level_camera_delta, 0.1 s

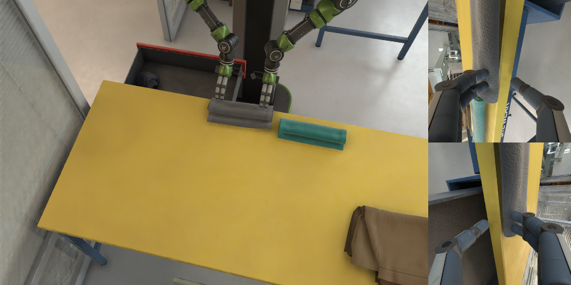R -21 1519 1050, -21 50 -84, -12 -86 -49, 34, tips 0 -26 145, 12 25 147, -12 25 146. L 171 1519 1003, -21 50 -84, 12 87 49, 34, tips 0 26 146, 12 -25 146, -12 -25 146. Base. Camera 2328, -3 88 47, 100 3 0

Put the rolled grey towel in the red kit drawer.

R500499500501500500502t500498500i500502500m500502500 L500499500501500499502t500502500i500498500m500498500 B500500500
